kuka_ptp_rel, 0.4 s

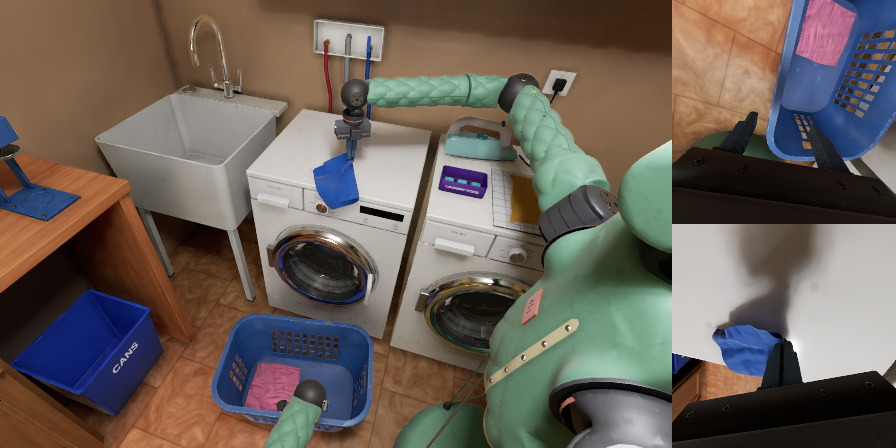R joints 114 76 -114 106 95 -88 83, 688 -560 926, 0 0 -100, -82 -57 0, 2. L joints 62 35 -115 105 -130 49 -77, 544 60 390, 4 -19 -98, 27 -94 20, 71. Torso joints 546. Camera 365 422 1549, 26 -69 -68, -93 -38 3

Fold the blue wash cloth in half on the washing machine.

R: PTP_REL {A1 -2.35, A2 2.31, A3 1.27, A4 -5.92, A5 -1.35, A6 0.11, A7 -7.90}
R: GRIP(0.0)
